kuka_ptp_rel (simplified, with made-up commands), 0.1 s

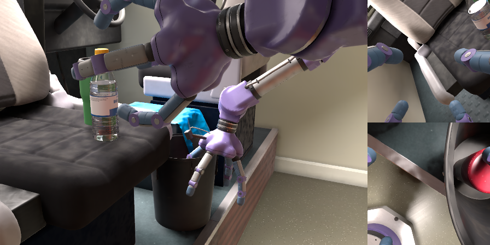R joints 22 -4 32 24 -50 117, 556 -150 184, 19 20 -96, -32 -91 -26, 195, tips 0 -110 179, 111 0 178, 0 110 179, -110 0 179. L joints -26 49 112 20 -8 118, 586 388 630, 93 -23 -29, -25 -97 -2, 109, tips 0 65 179, 65 0 179, 0 -64 179, -65 0 179. Camera 340 872 713, 27 -91 -30, -96 -29 1

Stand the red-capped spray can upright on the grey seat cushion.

R: PTP_REL {A1 -0.08, A2 0.00, A3 0.15, A4 0.01, A5 -0.07, A6 0.02}
R: GRIP(195.1)
L: PTP_REL {A1 -0.05, A2 0.06, A3 0.05, A4 -0.44, A5 0.02, A6 0.46}
L: GRIP(109.6)
